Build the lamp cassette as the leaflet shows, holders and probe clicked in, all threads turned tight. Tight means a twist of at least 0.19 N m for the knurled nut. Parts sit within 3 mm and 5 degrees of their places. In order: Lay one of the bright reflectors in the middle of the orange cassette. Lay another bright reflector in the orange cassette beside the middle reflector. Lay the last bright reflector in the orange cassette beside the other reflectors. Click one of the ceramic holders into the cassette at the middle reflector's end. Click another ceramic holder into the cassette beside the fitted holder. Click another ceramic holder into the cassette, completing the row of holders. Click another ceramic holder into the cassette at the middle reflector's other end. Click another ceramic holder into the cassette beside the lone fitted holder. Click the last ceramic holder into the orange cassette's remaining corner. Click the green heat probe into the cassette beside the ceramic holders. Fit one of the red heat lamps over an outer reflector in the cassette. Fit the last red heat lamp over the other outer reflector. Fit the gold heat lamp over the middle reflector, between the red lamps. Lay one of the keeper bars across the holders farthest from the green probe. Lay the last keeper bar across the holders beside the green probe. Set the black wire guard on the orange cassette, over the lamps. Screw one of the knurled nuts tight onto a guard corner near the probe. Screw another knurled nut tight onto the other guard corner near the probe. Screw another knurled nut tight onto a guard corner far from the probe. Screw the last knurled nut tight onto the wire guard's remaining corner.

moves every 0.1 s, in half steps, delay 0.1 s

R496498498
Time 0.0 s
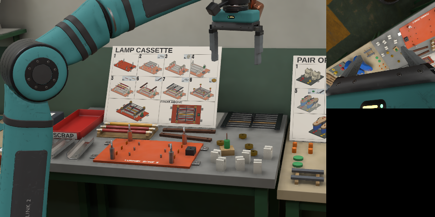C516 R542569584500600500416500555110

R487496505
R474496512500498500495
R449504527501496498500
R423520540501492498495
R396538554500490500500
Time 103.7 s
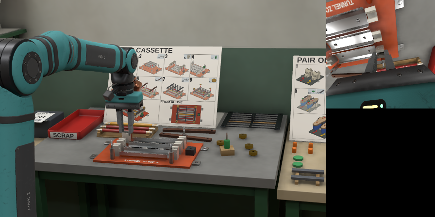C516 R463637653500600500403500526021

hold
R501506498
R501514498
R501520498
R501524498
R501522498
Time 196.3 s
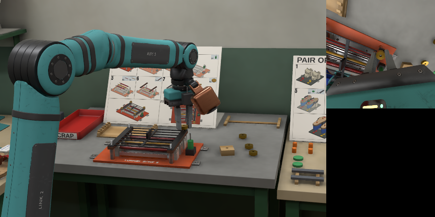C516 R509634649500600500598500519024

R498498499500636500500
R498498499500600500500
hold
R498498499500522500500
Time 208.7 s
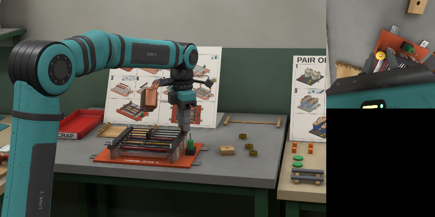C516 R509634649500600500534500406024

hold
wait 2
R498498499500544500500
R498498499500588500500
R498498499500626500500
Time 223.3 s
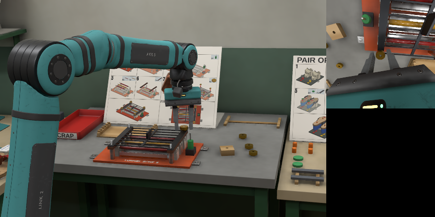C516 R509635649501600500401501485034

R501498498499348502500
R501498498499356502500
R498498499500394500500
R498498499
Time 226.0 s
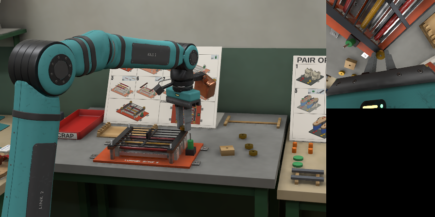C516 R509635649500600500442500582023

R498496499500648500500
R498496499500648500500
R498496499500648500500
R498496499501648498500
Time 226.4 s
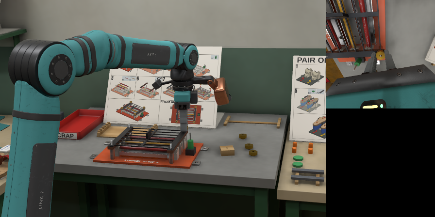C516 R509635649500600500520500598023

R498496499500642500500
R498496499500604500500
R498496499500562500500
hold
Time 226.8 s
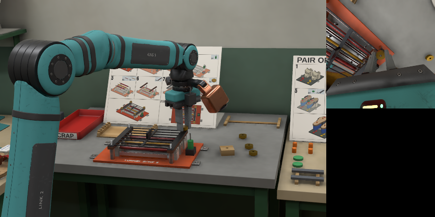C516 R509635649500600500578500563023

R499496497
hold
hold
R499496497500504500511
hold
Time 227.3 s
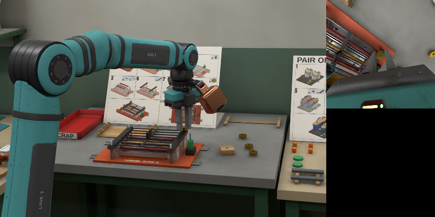C516 R509635649500600500581500558023

hold
hold
hold
hold
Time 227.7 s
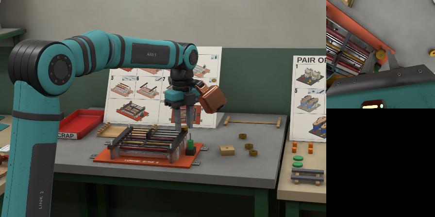C516 R509635649500600500582500557034

R498498499
hold
R498500499
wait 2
R498498499
hold
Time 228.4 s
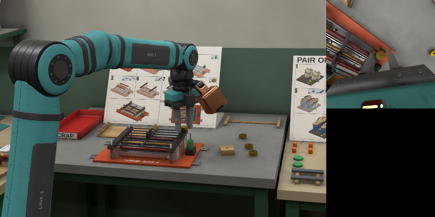C516 R509635649500600500582500557034

hold
R498478499500496500500
R503460499500488500500
R520448505500460500500
R541450511500430500500
R566462519500404500500
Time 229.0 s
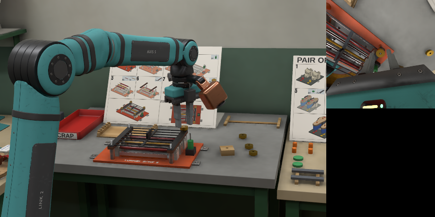C516 R510629649500600500575500566034

R584476523500390500500
R593486523500382500500
R597494525501380498503
R597498525501380498500
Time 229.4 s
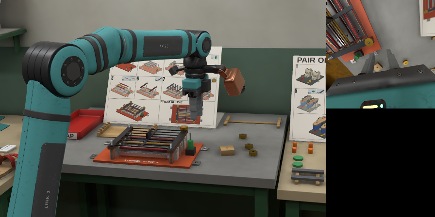C516 R523626653500600499526501597034

R597500525503380499500
R597502525500378500500
R597504525500378500500
R592514525500378500500
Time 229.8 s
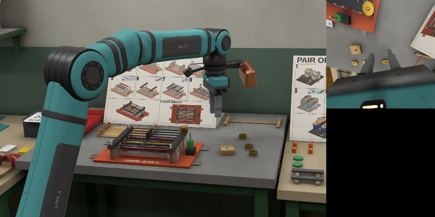C516 R539626657500600500461500592037

R591526524500380500500
R579544521500380500500
R563560517500384500500
R542564509502402501500
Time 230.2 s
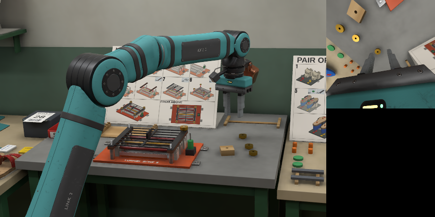C516 R553631661500600499412500548037

R522558504503426499500
R508538502503454499500
hold
R497504501500492500500
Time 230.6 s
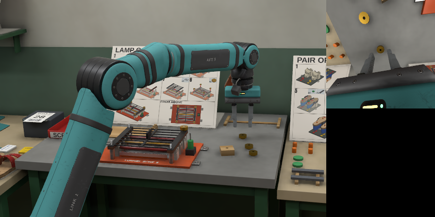C516 R557640662500600500400500510037

R498498499
hold
hold
hold
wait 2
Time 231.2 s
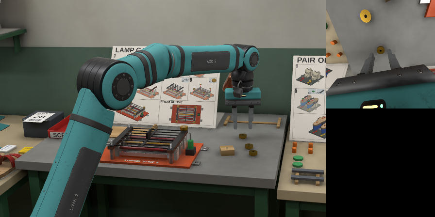C516 R557640662500600500400500508037

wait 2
R497512501
R497526501
R497536501
R497536501
R498528499
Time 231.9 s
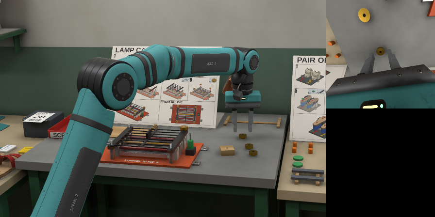C516 R557644662500600500400500508037

R498522499
R498512499
hold
hold
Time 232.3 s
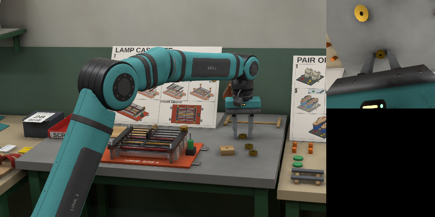C516 R557648662500600500400500508037

hold
R498496499500500500463
hold
hold
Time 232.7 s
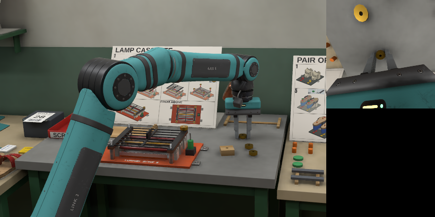C516 R557648662500600500400500508024

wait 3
R496476498
R495454496500498500500
R494426486500486500500
R489414472501470498500
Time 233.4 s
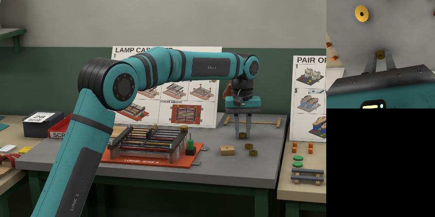C516 R557645662500600500400500507024

R481426448500448500500
R467448426500430500500
R444466408498412499500
R422474400498398499500
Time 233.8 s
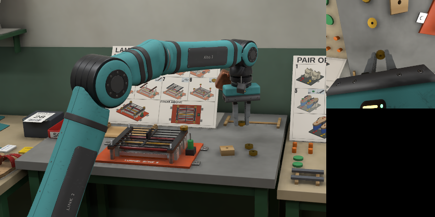C516 R554634654500600500402500479024

R401474401498390499500
R391474405500386500500
R385474411499386502500
R382474414499386502500
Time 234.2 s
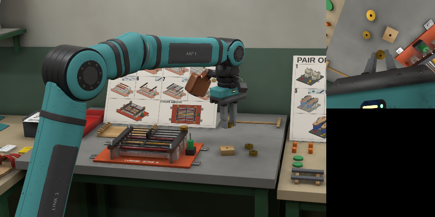C516 R542631641501600500425501433024

R380472417497386501500
R380472417497386501500
R379470419497386501500
R379472419497386501500
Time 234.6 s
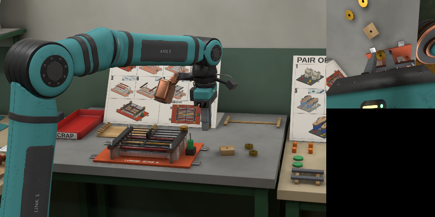C516 R521627626501600500487501401024

R386476423499392502500
R396484430499402502500
R420496445499424502500
R442504463500448500500
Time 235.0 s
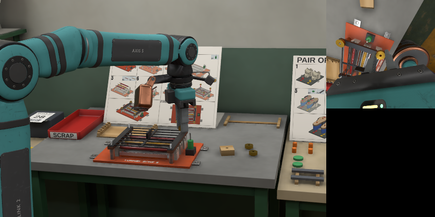C516 R504624614500600500543500410024

R468506480500472500500
R485504490
hold
hold
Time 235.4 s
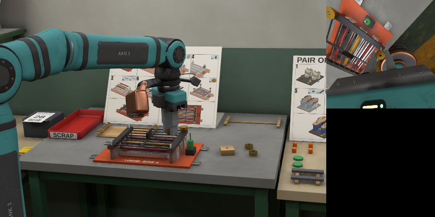C516 R498625611500600500558500419024

hold
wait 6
R499510497500498500500
R500524496
R500532496
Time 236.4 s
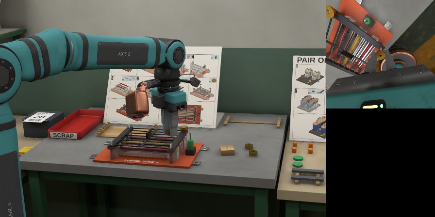C516 R498625611500600500558500419024

R499530497
R499522497
R498514499
R498510499
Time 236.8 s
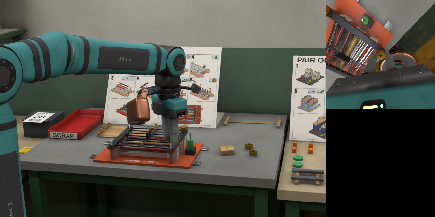C516 R498631610500600500559500419024

R498506499
hold
hold
hold
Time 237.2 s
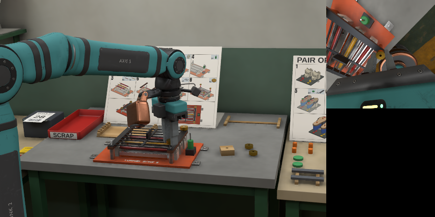C516 R498632610500600500559500419024

R498502499
R498506499
R498510499
R499510497
hold
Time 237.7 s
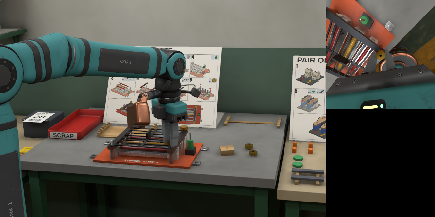C516 R498633610500600500559500419024

hold
hold
R499500497500544500500
R499500497500586500500
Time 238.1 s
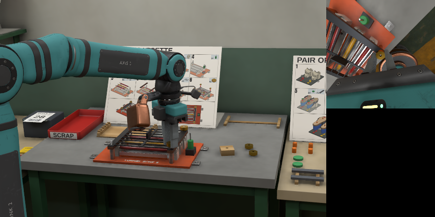C516 R498634610500600500559500419024

R499500497500624500500
R499500497500638500500
R499500497500642500500
R499500497500644500500
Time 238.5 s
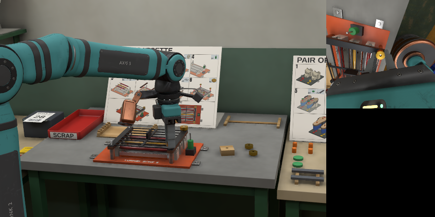C516 R498634611500600500500500400023

R499500497500644500500
R499500497500644500500
R500500496500644500500
R500500496500644500500
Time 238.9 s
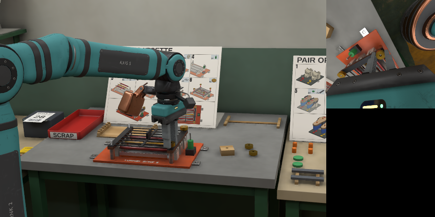C516 R498634611500600500429500429023

R500500496500644500500
R498500495500644500500
R498500495500644500500
R498498495500644500500
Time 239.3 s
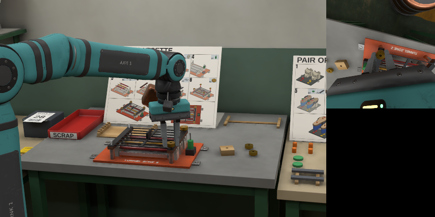C516 R498634611500600500400500500023

R498498495500644500500
R498498495500644500500
R497498496500644500500
R497498496500644500500
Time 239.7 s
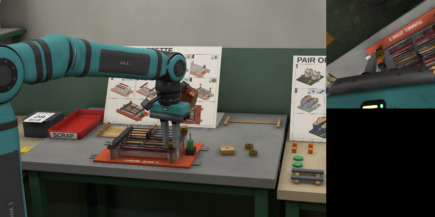C516 R499634611500600501429500571023

R495498496500644500500
R495498496500644500500
R495498496500644500500
R495498496499644502500
